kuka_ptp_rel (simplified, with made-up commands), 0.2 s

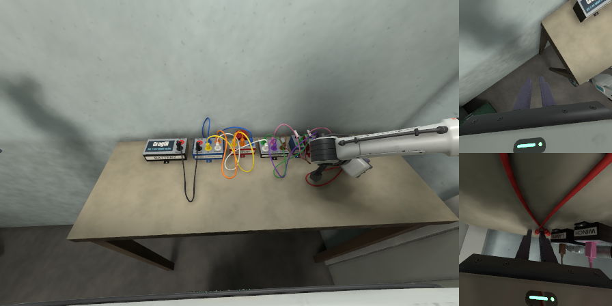R joints 95 46 -130 107 43 -101 -37, 477 -458 898, 27 -82 -50, 95 32 -1, 20. L joints 115 84 -98 84 95 -98 -24, 424 548 1048, 15 -7 -99, -43 -90 0, 21. Torso joints 373. Base. Head -2 50. Camera 147 -3 1338, 65 -3 -76, -4 -100 0

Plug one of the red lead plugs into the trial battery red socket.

R: PTP_REL {A1 -0.07, A2 -0.06, A3 0.00, A4 -0.09, A5 0.00, A6 -0.01, A7 0.00}
R: GRIP(0.3)
